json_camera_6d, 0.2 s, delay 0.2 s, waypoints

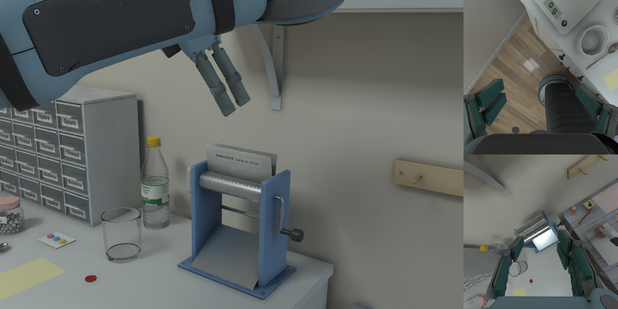R -15 -99 692, 37 62 70, 44 54 -71, 62. L -743 40 808, -1 96 27, 98 -4 17, 120. Camera 467, 1 -96 -27
{"right": {"position": [-0.015, -0.099, 0.692], "rotation": [0.817, -0.573, 0.073, 0.443, 0.541, -0.714], "gripper": 0.062}, "left": {"position": [-0.743, 0.040, 0.808], "rotation": [-0.175, -0.271, 0.947, 0.985, -0.036, 0.171], "gripper": 0.120}}

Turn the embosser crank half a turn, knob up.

{"right": {"position": [0.029, -0.066, 0.714], "rotation": [0.889, -0.444, -0.109, 0.193, 0.581, -0.791], "gripper": 0.060}, "left": {"position": [-0.743, 0.040, 0.807], "rotation": [-0.175, -0.271, 0.947, 0.985, -0.036, 0.171], "gripper": 0.120}}
